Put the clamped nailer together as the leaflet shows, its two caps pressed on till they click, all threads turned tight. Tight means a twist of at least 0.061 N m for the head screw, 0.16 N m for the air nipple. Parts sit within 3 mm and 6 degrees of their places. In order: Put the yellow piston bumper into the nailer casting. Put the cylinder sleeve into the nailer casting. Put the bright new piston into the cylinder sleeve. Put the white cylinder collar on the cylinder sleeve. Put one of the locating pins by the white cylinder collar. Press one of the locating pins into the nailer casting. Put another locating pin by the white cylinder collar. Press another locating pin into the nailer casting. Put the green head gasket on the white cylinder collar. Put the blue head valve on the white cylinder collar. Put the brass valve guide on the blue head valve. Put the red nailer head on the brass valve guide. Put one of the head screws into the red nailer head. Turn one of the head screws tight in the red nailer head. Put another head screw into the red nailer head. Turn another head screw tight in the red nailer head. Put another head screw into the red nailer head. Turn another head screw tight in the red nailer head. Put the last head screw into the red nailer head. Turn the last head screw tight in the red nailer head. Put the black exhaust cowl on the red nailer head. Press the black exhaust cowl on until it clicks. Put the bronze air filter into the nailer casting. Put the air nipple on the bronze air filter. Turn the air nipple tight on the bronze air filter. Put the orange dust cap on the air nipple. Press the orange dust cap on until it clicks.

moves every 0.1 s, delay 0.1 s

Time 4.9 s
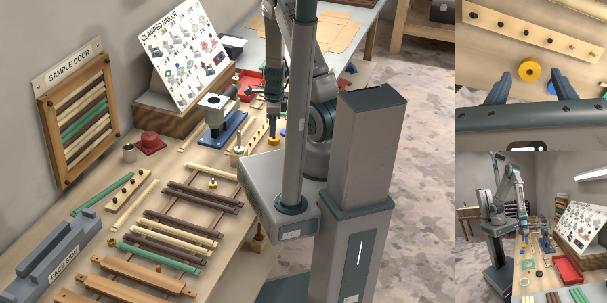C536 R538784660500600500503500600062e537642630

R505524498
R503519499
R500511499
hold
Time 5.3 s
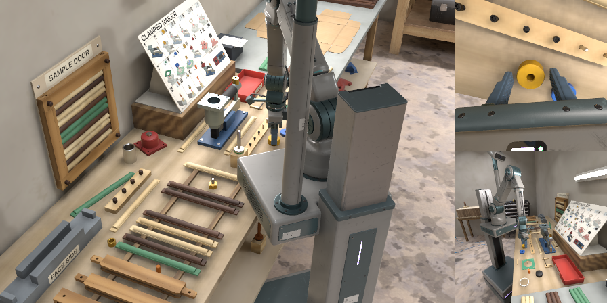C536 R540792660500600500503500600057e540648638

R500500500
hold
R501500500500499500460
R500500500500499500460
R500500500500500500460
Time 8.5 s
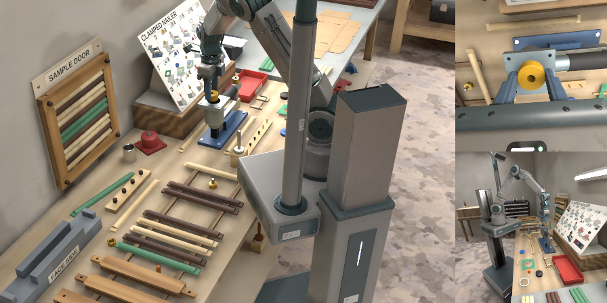C536 R486750665500600500541500591042e515639601

hold
R504501498
R507502497
R505503497
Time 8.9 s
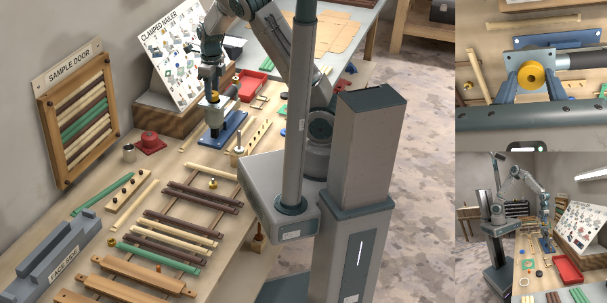C536 R487750664500600500541500591042e516639601

R502503499
hold
R500502500
R500502500
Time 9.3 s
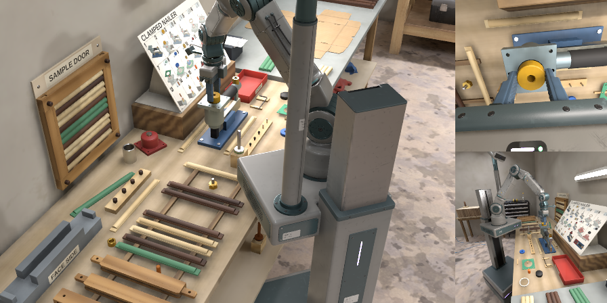C536 R488751664500600500541500591042e516639601

R500503500
hold
hold
hold
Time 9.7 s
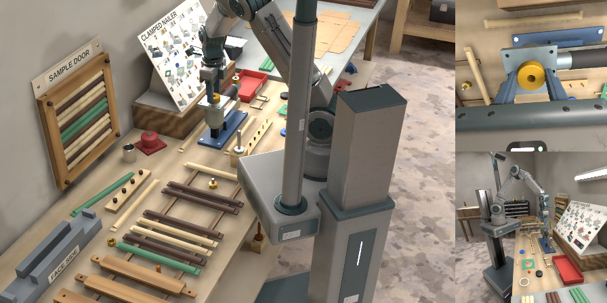C536 R488752664500600500541500591042e516639601

R500503500
R500505500
R500504500
hold
hold
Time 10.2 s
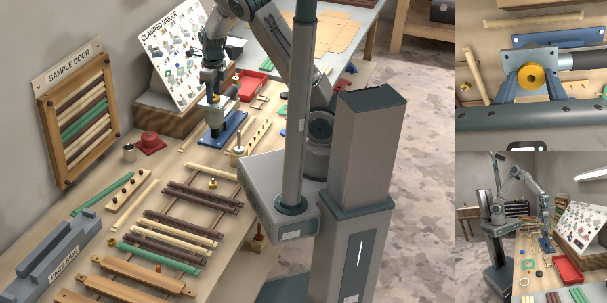C536 R488754664500600500541500591042e515640602

R500500500500500500511
hold
hold
hold
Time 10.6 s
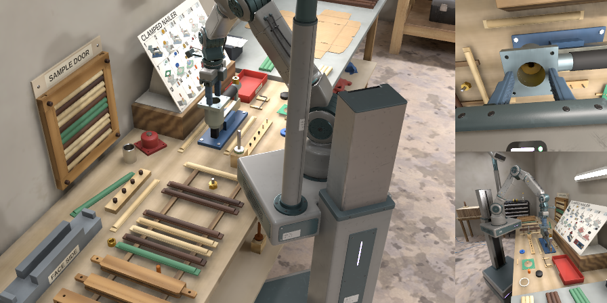C536 R488754664500600500541500591053e515640602

hold
hold
hold
R499499499500500500503
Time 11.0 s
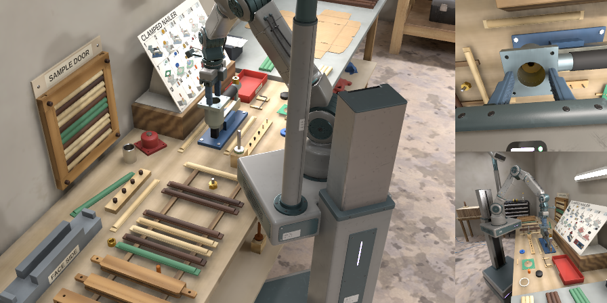C536 R488754664500600500541500591053e515640602

R489494495
R476488490500500501505
R461488484
R453492479501500502500e486505483
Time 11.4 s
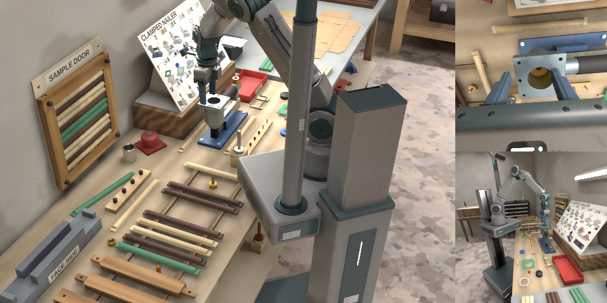C536 R481751661499600500541500591061e515639600

R448500477e480510483
R448506477501500502500e478514487
R448511478501500502500e477517490
R449514478501500502500e476520490
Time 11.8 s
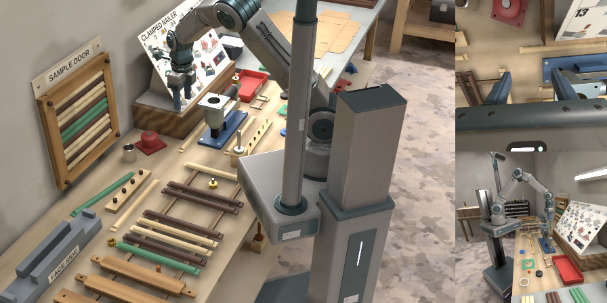C536 R460751652497600501541500591061e507643593

R450517478501500502500e475523491
R450519479e475525492
R450520479500500502500e475526493
R451521479501500503500e476528493
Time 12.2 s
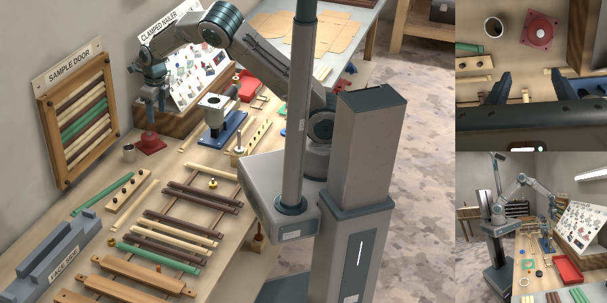C536 R436760641495600502541500591061e494655589

R453524479e476531493
R456527481501500502500e477534494
R468529487e481530497
R482527492e487523500
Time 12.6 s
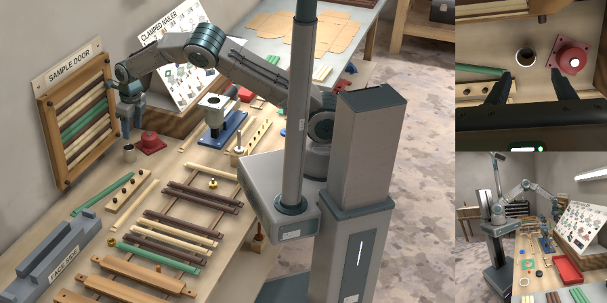C536 R419769634493600504541499591061e486666586

R493516497e494512501
Re499504501
hold
hold
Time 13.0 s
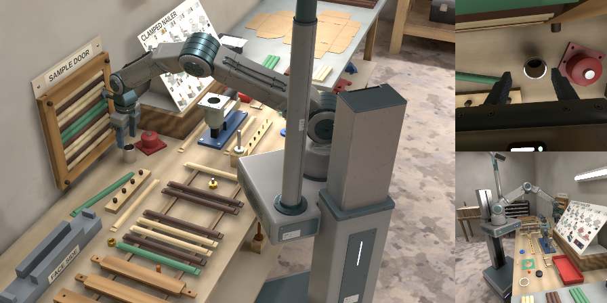C536 R416775632493600504541500591061e483672586

hold
hold
R502510503
R503520505500500501496
R502523505
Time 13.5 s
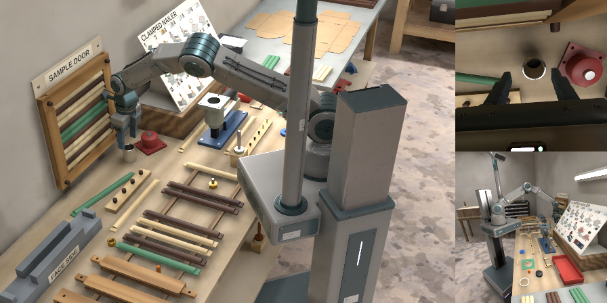C536 R417778633493600504541500591061e483673587

R501517502
R501509501
R501504500
R500500500
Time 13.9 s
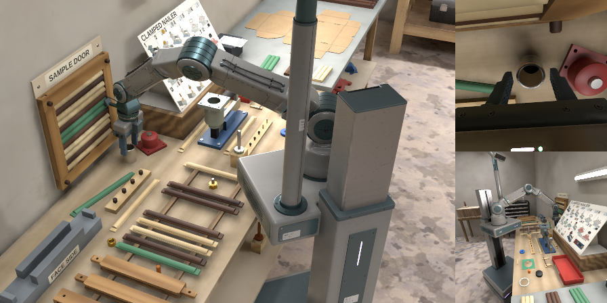C536 R417784634492600504541500591057e481676589

hold
hold
hold
R500500500500500500460
R500500500500500500460
